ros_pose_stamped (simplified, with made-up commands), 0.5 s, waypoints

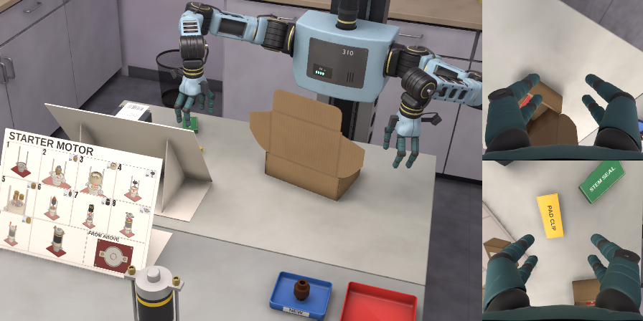R 500 -317 128, -1 3 -100, -96 26 1, 82, tips 19 -49 131, 19 49 131, -19 49 131, -19 -49 131. L 483 296 158, -1 -9 -100, 84 54 -6, 65, tips 19 41 131, 19 -41 131, -19 -41 131, -19 40 131. Base. Camera 2009 495 1124, -76 -33 -56, -42 91 3
right_pose: {position: {x: 0.5003, y: -0.3168, z: 0.1280}, orientation: {x: -0.607, y: 0.794, z: 0.014, w: 0.005}}
right_gripper: {position: 0.0819}
right_thumb: {thumb_x: 0.0185, thumb_y: -0.0489, thumb_z: 0.1314}
right_index: {index_x: 0.0186, index_y: 0.0491, index_z: 0.1312}
right_middle: {middle_x: -0.0186, middle_y: 0.0493, middle_z: 0.1314}
right_ring: {ring_x: -0.0186, ring_y: -0.0493, ring_z: 0.1309}
left_pose: {position: {x: 0.4834, y: 0.2960, z: 0.1584}, orientation: {x: 0.478, y: 0.877, z: -0.041, w: 0.014}}
left_gripper: {position: 0.0652}
left_thumb: {thumb_x: 0.0186, thumb_y: 0.0406, thumb_z: 0.1307}
left_index: {index_x: 0.0186, index_y: -0.0408, index_z: 0.1310}
left_middle: {middle_x: -0.0186, middle_y: -0.0408, middle_z: 0.1311}
left_ring: {ring_x: -0.0186, ring_y: 0.0401, ring_z: 0.1310}
base: {forward: 0.0000, left: 0.0000, turn_left: 0.000}

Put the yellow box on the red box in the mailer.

right_pose: {position: {x: 0.5183, y: -0.3511, z: 0.1206}, orientation: {x: -0.658, y: 0.753, z: -0.001, w: 0.000}}
right_gripper: {position: 0.0822}
right_thumb: {thumb_x: 0.0185, thumb_y: -0.0491, thumb_z: 0.1314}
right_index: {index_x: 0.0186, index_y: 0.0495, index_z: 0.1312}
right_middle: {middle_x: -0.0186, middle_y: 0.0497, middle_z: 0.1314}
right_ring: {ring_x: -0.0186, ring_y: -0.0496, ring_z: 0.1309}
left_pose: {position: {x: 0.4834, y: 0.2961, z: 0.1583}, orientation: {x: 0.478, y: 0.877, z: -0.041, w: 0.014}}
left_gripper: {position: 0.0651}
left_index: {index_x: 0.0186, index_y: -0.0405, index_z: 0.1310}
left_middle: {middle_x: -0.0186, middle_y: -0.0406, middle_z: 0.1311}
left_ring: {ring_x: -0.0186, ring_y: 0.0407, ring_z: 0.1310}
base: {forward: 0.0001, left: 0.0001, turn_left: 0.000}
